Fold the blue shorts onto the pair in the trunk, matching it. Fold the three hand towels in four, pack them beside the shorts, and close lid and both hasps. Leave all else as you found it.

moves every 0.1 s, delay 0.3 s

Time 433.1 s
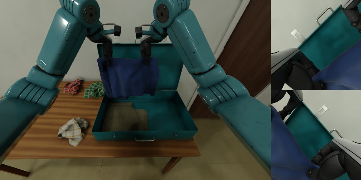C539 R511541359498600509474491596003t516531624i521549624m504548626e563545304 L470541359500600508500508400004t515476624i520458623m506456624e426546302 E500540

hold
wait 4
R496503504e501497500 L496503504e494498499
R492507509e502493500 L492507509e488497498
R488512514e502491501 L487512514e487501497
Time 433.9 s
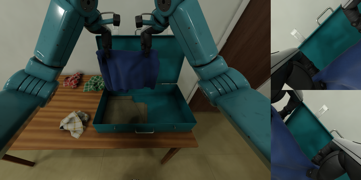C542 R511541360498600509474491596003t516531624i521549624m504548626e563544304 L470540360500600508500508400004t515476624i520458623m506456624e426545303 E500543

R486515517e500490501 L485515517
R486518519500499500500e497493500 L486518518
R487519518e492499500 L487520517
R490521517e491504500 L490522516501499500500
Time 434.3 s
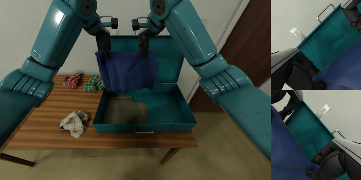C542 R508543363498600509474491596002t516531624i521549624m504548626e563542304 L467543363500600508500508400004t515476624i520458623m506456624e422544302 E500543

R493524516500499501500 L493524516
R497525516 L496525515
R500526514 L499526514
R500527512 L500526513
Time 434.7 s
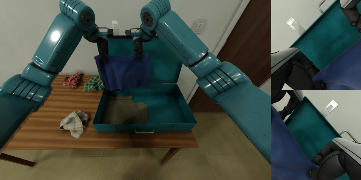C542 R503552371499600508473492596002t516531624i521549624m504548626e560541305 L461552370500600508501508400004t515476624i520458623m506456624e420549301 E500543

R500528511 L500527511
R500528508 L500528508500500500500
R500529504 L500529504
R500528499 L500528498
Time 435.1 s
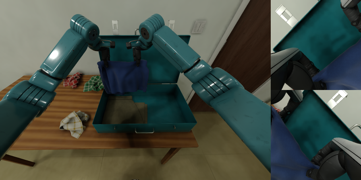C542 R502563377498600508473492596002t516531624i521549624m504548626e559545304 L460563377500600509501509400004t515476624i520458623m506456624e420554300 E500543

R500528493499500500500 L500527493499500500500
R500527487 L500526488
R501525484499500499500 L500525484499500500500
R501522481 L500523481499500500500
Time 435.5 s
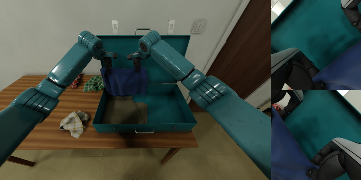C542 R502575379498600508473492596002t516531624i521549624m504548626e559552303 L460575378500600508501508400004t515476624i520458623m506456624e420560298 E500543

R500520479498500500500e513515495 L500520479498500500500
R500517480 L500517479
R501514482 L500514481
R500510485 L500510485
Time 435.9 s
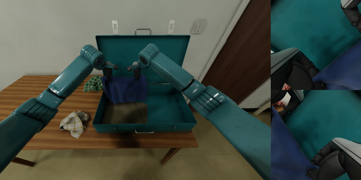C542 R502586373498600507472493596002t516531624i521549624m504548626e563561301 L460586372500600507501507400004t515476624i520458623m506456624e416568294 E500543

R500507488 L500507489
R500504494499500499500 L500504494
hold
R500499500 L500500500499500500500
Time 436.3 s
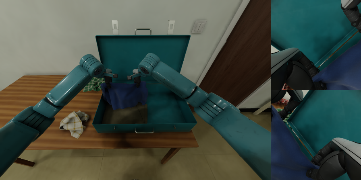C542 R502592365498600506472494596002t516531624i521549624m504548626e567566299 L460592364500600506501506400004t515476624i520458623m506456624e413573290 E500543

hold
hold
hold
R500500500
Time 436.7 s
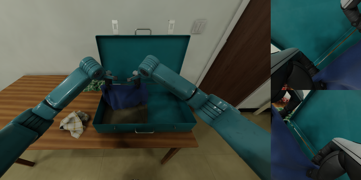C542 R502593363499600505472495596002t516531624i521549624m504548626e568566298 L460593363500600505502505400004t515476624i520458623m506456624e412574289 E500543

R500498501 L500498501
R500493503 L500493503
R500488507501501501500 L500488508501500500500
R500486513502501501500 L500485514
R500488519 L500487519501500500500
R500493524502500500500 L500493523502500500500
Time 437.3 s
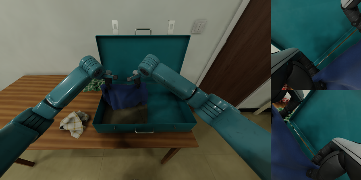C542 R502592364499600505472495596002t516531624i521549624m504548626e567566299 L460592363500600505502505400004t515476624i520458623m506456624e412573290 E500543

R500498525 L500499525
R500501526 L499501526
R500505522501500501500 L500505523
R500512513 L500512513
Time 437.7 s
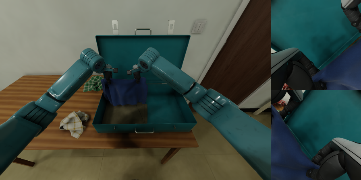C542 R502587371498600507473493596002t516531624i521549624m504548626e564562301 L460587371500600507502507400004t515476624i520458623m506456624e416569293 E500543

R500518503501500500500 L500519502
R500522494 L500522493
R500522488499500499500 L500521488
R500520484498500499500 L500519484499500500500
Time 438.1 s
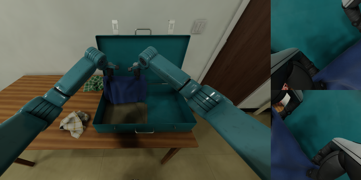C542 R502590380497600508473492596002t516531624i521549624m504548626e559559301 L460590380500600507502507400004t515476624i520458623m506456624e421567296 E500543

R500517481498500500500 L500517481497500500500
R500515478497500500500e512511494 L500515478497500500500
R501514477497500499500 L500514477497500500500
R500513477497500499500 L500513477497500500500
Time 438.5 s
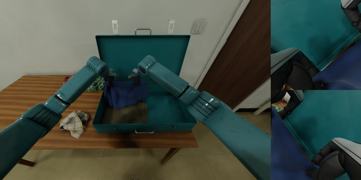C542 R502598376498600507473493596002t516531624i521549624m504548626e561565299 L460598376500600507502507400004t515476624i520458623m506456624e418573292 E500543

R500513477497500499500 L500513477497500500500
R500513478 L500513478497501500500
R500514478497500499500 L500514478497500500500
R500515478497500499500 L500515478497500500500
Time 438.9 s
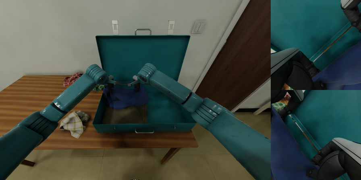C542 R502605367499600503473496596002t516531624i521549624m504548626e566571297 L460605366500600503502503400004t515476624i520458623m506456624e414578287 E500543

R500515478497500499500 L501515478497500500500
R500515479497500499500 L500515479497500500500
R500515479497500499500 L500515479497500500500
R500515479497500499500 L500515479496500500500
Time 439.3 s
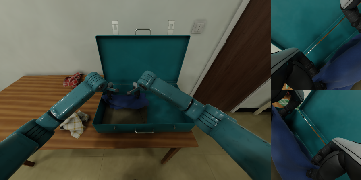C542 R502611357500600500473500596002t516531624i521549624m504548626e569576294 L461611357500600499501499400004t515476624i520458623m506456624e411583282 E500543

R500515479497500500500 L500515479496500500500e492506490
R500516479497500500500e506508494 L500515479497500500500e492505490
R500515480497500499500 L500515479497500500500
R500513481497500499500 L500513481497500500500
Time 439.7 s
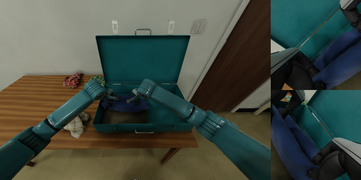C542 R502617348501600496473504596002t516531624i521549624m504548626e571580290 L461617347500600495501495400004t515476624i520458623m506456624e409587277 E500543

R500511484497500499500 L500511484
R500509488 L501509488498500500500
R500506492 L500506492
R500503496499500500500
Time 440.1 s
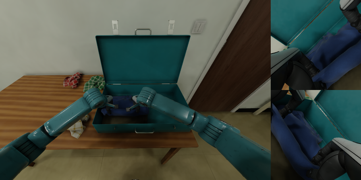C542 R502623339502600492473508596002t516531624i521549624m504548626e573584287 L461623339500600491502491400004t515476624i520458623m506456624e406589273 E500543

hold
hold
R500503496 L500504496
R501507491 L501507491
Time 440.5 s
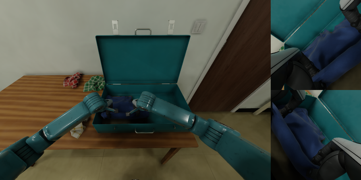C542 R502626336503600490473510596002t516531624i521549624m504548626e574586286 L461626335500599489502489401004t515476624i520458623m506456624e405590271 E500543

R501509488 L501509488499501499500
R500508489500499500500 L500509488
R500505493
R500502497 L500502497500500500500
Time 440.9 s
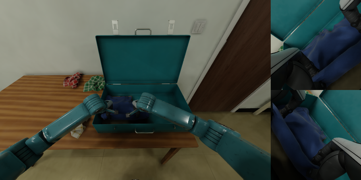C542 R502627334503599490473510596002t516531624i521549624m504548626e574587285 L461627333500599490502490401004t515476624i520458623m506456624e405591269 E500543

hold
hold
hold
Rt502529489i498484493m501490494 Lt503472491i498513493m499506496
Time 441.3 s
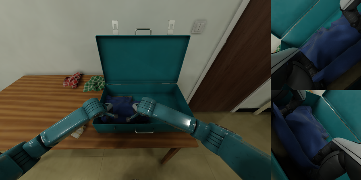C542 R502629331503599490472510596002t516531624i521549624m504548626e575588283 L461629330501599489501489401004t515476624i520458623m506456624e403592267 E500543

Rt501518494i499495497m500500497 Lt502480495i500500499m499498499
Rt499503499i500511501m500513500 Lt500492499i501484502m498484501
Rt499496500i500512500m501518500 Lt500498501i500478503m499479502
Rt499494500i500517500m501514499 Lt500501501i500481501m499481501
Rt499492501i500513500m501511500 Lt500504501i499484500m500487500
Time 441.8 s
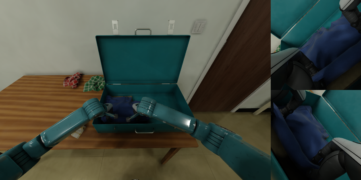C542 R502629331503599490472510596004t516531624i521550625m502549625e575588283 L461629330501599489501489401005t515474624i521454624m505453624e403592267 E500543

Rt500496500i500507500m501505500 Lt500502500i500494499m500495500
Rt500499500 Li500499500m500499500
Rt500501500i500499500
Rm500499500 Lt500499500m500501500
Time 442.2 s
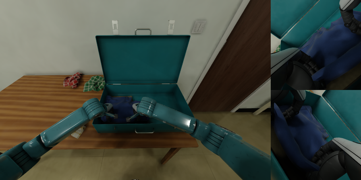C542 R502629331503599490472510596026t515526624i521568625m504567625e575588283 L461629330501599489501489401027t515474624i521432625m504432625e403592267 E500543

hold
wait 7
R500494497501500500500 L500494498502499500500
R500486494502501500500 L500486494503499501500
R500478490504501501500 L500478489505500501500
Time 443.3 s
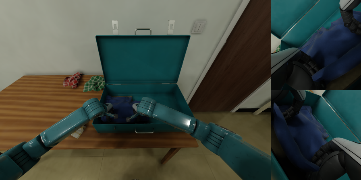C542 R502629331503599490472510596026t515526624i521568625m504567625e575588283 L461629330501599489501489401026t515474624i521433625m504432625e403592267 E500543

R500473487505500501500 L500473486505500500500
R501471485505500501500 L500471486505500500500
R501470487505499501500e505493504 L500470487505501500500
R504470493503498501500e506489507 L498470492503504500500
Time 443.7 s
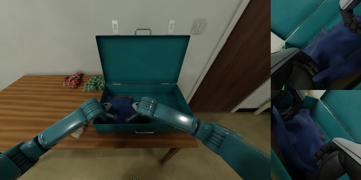C542 R502624328502600493473507596026t515526624i521568625m504567625e576588283 L461624328500600493501493400026t515474624i521433625m504432625e402592266 E500543

R508470498501497500500 L495470497501507500500
R513471501500496500500 L492471500500508501500
R517473501499496500500 L488473500500507500500
R522476501499496500500 L486476500499507500500e483483502
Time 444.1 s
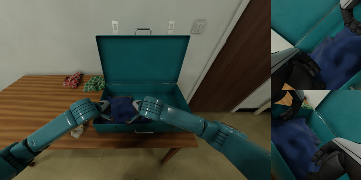C542 R503612324500600500472500596026t515526624i521568625m504567625e579585285 L461612323500600500499500400026t515474624i521433625m504432625e399590266 E500543

R524479501500497500500 L484479500499507500500
R526481503500497500500 L483481500500506500500
R528483503500497499500 L482483500500506500500
R529485503499497499500 L481485500500505500500
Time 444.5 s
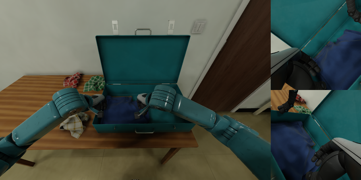C542 R510600324500600500466500594026t515526624i521568625m504567625e585580287 L456600323500600500488500401026t515474624i521433625m504432625e394583268 E500543

R529486504499498500500 L481487500500505500500
R530487504500498500500 L481488500500505500500
R531489504500498500500 L480489500499505500500
R531491505500498500500 L480490500499504500500
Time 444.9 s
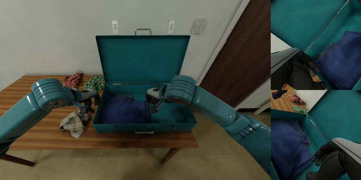C542 R522593325501600500462500593026t515526624i521568625m504567625e595576284 L449593323500600500480500402026t515474624i521433625m504432625e387577266 E500543

R530492505500498500500 L480492500500504500500
R528493505500498500500 L482493500500504500500
R525495504500498500500 L484495499500503500500
R520497504 L487497500500502500500
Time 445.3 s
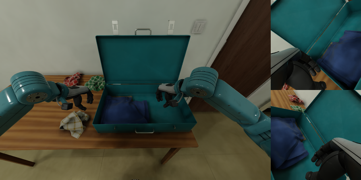C542 R534588327500600500459500591026t515526624i521568625m504567625e605572279 L440588323500600500473500404026t515474624i521433625m504432625e380571261 E500543

R514498503 L490498500500502500500
R508498502
hold
R500500500 L500500500
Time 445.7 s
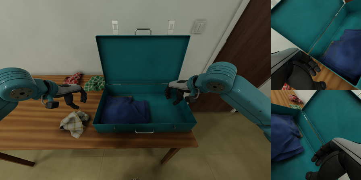C542 R545586329500600500457500590026t515526624i521568625m504567625e613568274 L434586323500600500468500405026t515474624i521433625m504432625e375567256 E500543

hold
hold
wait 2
R500501499
hold
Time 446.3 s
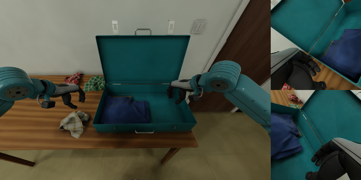C542 R547585329500600500457500590026t515526624i521568625m504567625e614568273 L432586323500600500467500406026t515474624i521433625m504432625e375566255 E500543

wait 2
B500502500
B500508500
B501517500
B502526500
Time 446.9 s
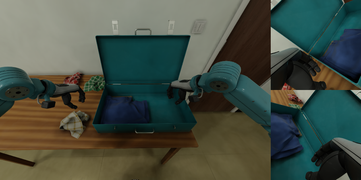C542 R547586329500600500457500590026t515526624i521568625m504567625e614568273 L432586323500600500467500406026t515474624i521433625m504432625e375566255 E500543

B502534500
B503541500
B503548500
B503554500
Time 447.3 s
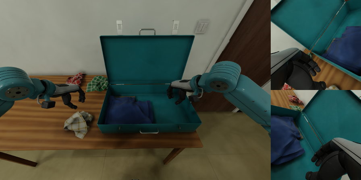C542 R547586329500600500457500590026t515526624i521568625m504567625e616568272 L432586322500600500467500406026t515474624i521433625m504432625e376566255 E500543

B504559501
B504563501
B504567500
B504569500
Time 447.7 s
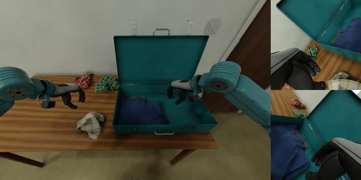C542 R547586329500600500457500590026t515526624i521568625m504567625e617568272 L432586323500600500467500406026t515474624i521433625m504432625e378566255 E500543

B504570500
B504570500
B505569500
B505566501
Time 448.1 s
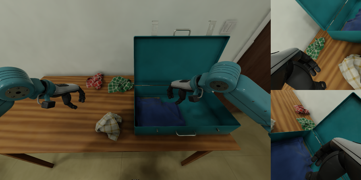C542 R547586329500600500457500590026t515526624i521568625m504567625e618568272 L432586323500600500467500406026t515474624i521433625m504432625e379566255 E500543

B504562501
B503558500
B503553500
B503547500
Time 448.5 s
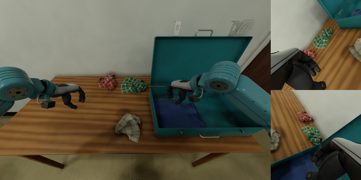C542 R547586329500600500457500590026t515526624i521568625m504567625e618568272 L432586322500600500467500406026t515474624i521433625m504432625e378566255 E500543

B503540500
B502533500
B501525500
B501516500
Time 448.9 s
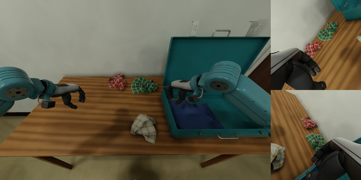C542 R547585329500600500457500590026t515526624i521568625m504567625e617568272 L432586323500600500467500406026t515474624i521433625m504432625e377566255 E500543

hold
hold
hold
hold
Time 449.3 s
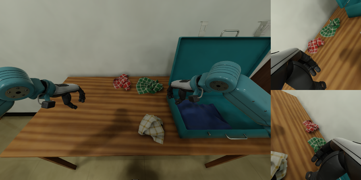C542 R547585329500600500457500590026t515526624i521568625m504567625e615568273 L432586323500600500467500406026t515474624i521433625m504432625e376566255 E500543

hold
hold
hold
E500502
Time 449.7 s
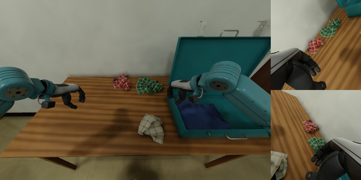C542 R547586329500600500457500590026t515526624i521568625m504567625e614568273 L432586323500600500467500406026t515474624i521433625m504432625e375566255 E500543

E500508
E500513
hold
hold
hold
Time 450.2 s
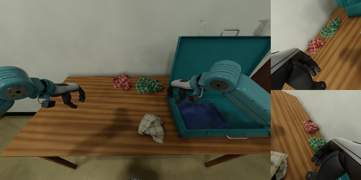C542 R547585329500600500457500590026t515526624i521568625m504567625e614568273 L432585323500600500467500406026t515474624i521433625m504432625e375566255 E500544

hold
hold
hold
hold
R497506492500497500500t500501500i500499500m500499500
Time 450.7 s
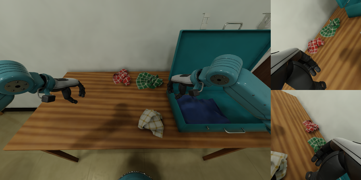C545 R547585330500600500457500590026t515526624i521568625m504567625e614567273 L432585323500600500467500406026t515474624i521433625m504432625e375565255 E500546

R494513482500493500500t500504499
R491521474500489500500t500501500
R489527469500487500500t500503500i500499500
R488532468500486500500t501507498i500496499m500498499
R487534469499485500500t500499500i500500501m500501500
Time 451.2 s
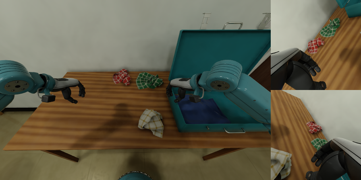C545 R545588325500600500451500587023t515528624i521567625m504566625e615568271 L432585323500600500467500406026t515474624i521433625m504432625e375565255 E500546

R488537472499484500500m500501500
R488539475500484501500i500502501m500501501
R489540478500485501500
R489540481500486500500
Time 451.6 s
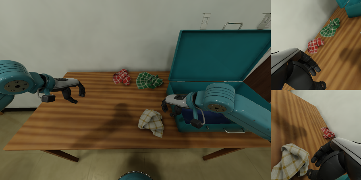C545 R540602312501600500434500575019t516531623i521565625m504566625e618572263 L432585323500600500467500406026t515474624i521433625m504432625e375565256 E500546

R490538485500487500500
R492534488500489500500
R495528492500492500500
R496520495500494500500
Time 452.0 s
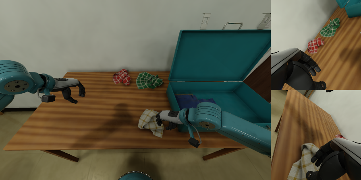C545 R535619303500600500419500559024t515527624i521567626m504566625e619577256 L432585323500600500467500406026t515474624i521433625m504432625e375565255 E500546

R497511497
hold
hold
hold
